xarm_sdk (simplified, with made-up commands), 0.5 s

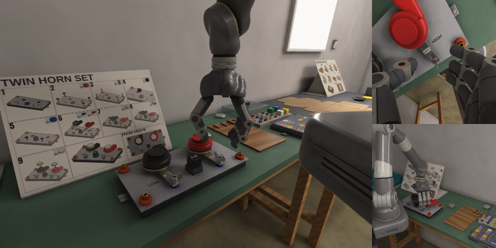R 356 236 113, 0 -2 -100, -17 -99 2, 59, tips 0 -43 175, 30 36 178, 0 39 178, -30 36 178. Camera -110 383 327, 93 -10 -36, -11 -99 0
arm.set_servo_cartesian([356.4, 235.6, 112.5, 178.9, -0.4, -9.6])
arm.set_gripper_position(327)
arm.move_thumb(0.0, -43.0, 175.3)
arm.move_index(30.3, 36.3, 177.9)
arm.move_middle(0.0, 39.0, 178.2)
arm.move_ring(-30.3, 35.5, 177.6)

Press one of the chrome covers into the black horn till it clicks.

arm.set_servo_cartesian([468.1, 232.3, 117.2, 178.8, 0.1, 37.0])
arm.set_gripper_position(339)
arm.move_thumb(0.0, -43.9, 176.0)
arm.move_index(30.3, 40.1, 178.0)
arm.move_middle(0.0, 40.6, 178.4)
arm.move_ring(-30.3, 40.9, 177.8)
